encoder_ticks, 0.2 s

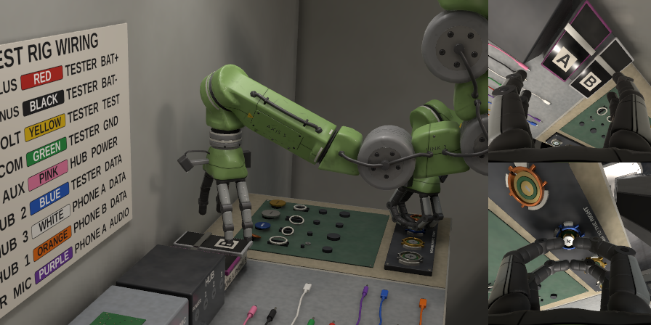R joints -20 -51 45 115 139 132 -13, 262 -95 827, 3 14 -99, -98 21 0, 10, tips 18 -14 131, 18 12 131, -18 7 129, -18 -8 128. L joints 24 -24 87 52 116 153 -117, 434 357 932, 1 0 -100, 88 -48 1, 126, tips 18 74 147, 18 -74 147, -18 -74 147, -18 74 147. Torso joints 700. Base. Camera -363 1279 1412, 61 -74 -29, -77 -64 2
1816,1470,2559,3355,3629,3549,1894,10,18,-14,131,18,12,131,-18,7,129,-18,-8,128,2321,1770,3036,2644,3369,3785,721,126,18,74,147,18,-74,147,-18,-74,147,-18,74,147,700,0,0,2048

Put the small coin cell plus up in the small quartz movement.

1817,1469,2558,3356,3630,3547,1894,0,18,-10,128,18,8,129,-18,7,128,-18,-7,127,2321,1770,3036,2644,3369,3785,721,126,18,74,147,18,-74,147,-18,-74,147,-18,74,147,700,0,0,2048
